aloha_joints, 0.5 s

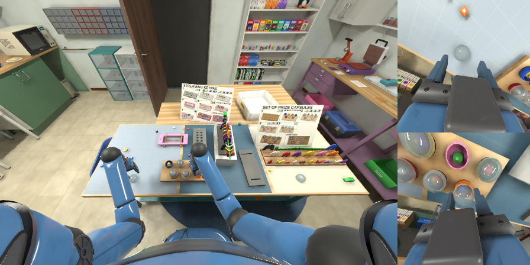R joints -30 13 101 0 -112 0, 453 2 902, 4 2 -100, 50 -86 0, 48. L joints 27 7 109 0 -111 0, 437 396 898, 7 4 -100, 44 -90 0, 72. Torso joints 707. Base. Head 0 49. Camera 108 0 1630, 66 0 -75, 0 -100 0
[0.466, 0.123, 1.899, -0.003, -1.945, -0.008, 0.77, -0.530, 0.231, 1.770, -0.004, -1.958, 0.003, 0.51, 0.707, 0.000, 0.000, 0.000, -0.002, 0.849]

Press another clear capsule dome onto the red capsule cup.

[0.466, 0.124, 1.897, -0.003, -1.945, -0.009, 0.77, -0.529, 0.240, 1.701, -0.001, -1.937, 0.002, 0.47, 0.707, 0.000, 0.000, 0.000, -0.005, 0.849]
